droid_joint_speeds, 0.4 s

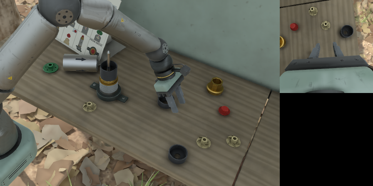R joints 41 36 5 96 -47 39 -90, 469 -442 125, -2 -50 -87, -100 4 0, 44. Torso joints 539. Base. Camera -306 -671 967, 63 31 -71, 50 -87 6

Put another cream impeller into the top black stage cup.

[0.34, 0.33, 0.07, -0.33, -0.03, -0.27, -0.52, 0.60, 0.000, 0.000, 0.000, 0.000]
